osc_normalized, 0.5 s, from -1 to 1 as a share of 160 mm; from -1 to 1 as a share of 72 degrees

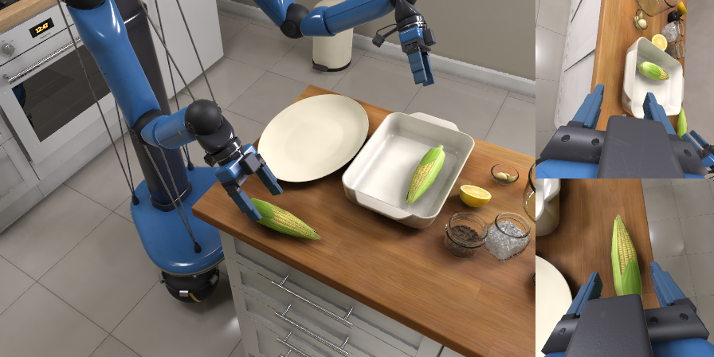R 599 -306 58, 63 -2 -78, 5 -100 6, 78. L 752 195 120, 56 -51 -66, -7 -82 57, 64. Camera 1010 -838 836, -41 55 -72, 83 55 -6

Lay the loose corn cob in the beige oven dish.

[0.080, -0.003, -0.169, 0.002, 0.005, 0.000, 0.21, 0.000, 0.000, 0.000, 0.000, 0.000, 0.000, -0.36]
